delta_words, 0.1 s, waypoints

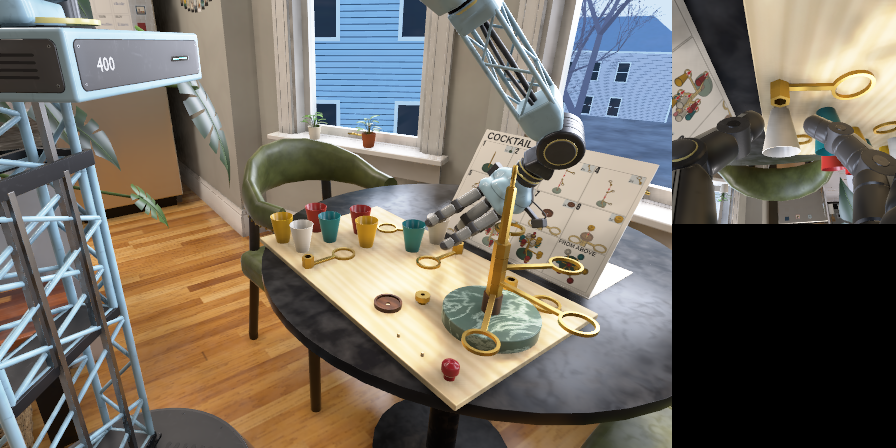R 316 419 914, -36 83 42, -83 -8 -55, 37, tips 0 -31 176, 30 123 159, 0 29 178, -30 125 157. Base. Camera 513, 0 41 91, 100 1 0

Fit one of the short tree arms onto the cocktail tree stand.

R left 6 down 14 away 11 cw 1 open 1t500501500i500502499m500500499r500500500 B500500500
